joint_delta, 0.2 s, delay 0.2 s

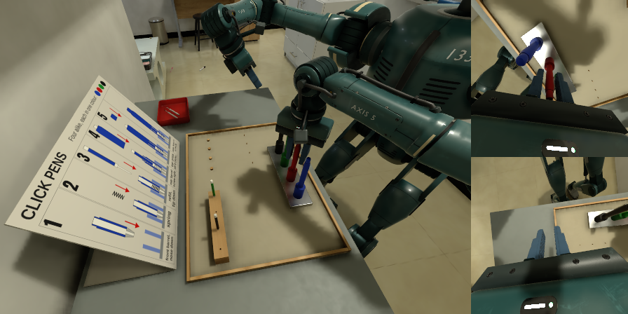R joints 110 62 -101 97 -53 115 -122, 355 -312 180, -51 15 -85, 28 96 0, 20. L joints 93 8 -85 90 92 -95 -73, 419 -43 109, 0 0 -100, 42 -91 0, 24. Torso joints 257. Base. Camera 737 210 503, -34 -61 -72, -85 52 -3

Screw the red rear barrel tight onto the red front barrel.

R499500500501499499499500 L510501486500511513999500 T501
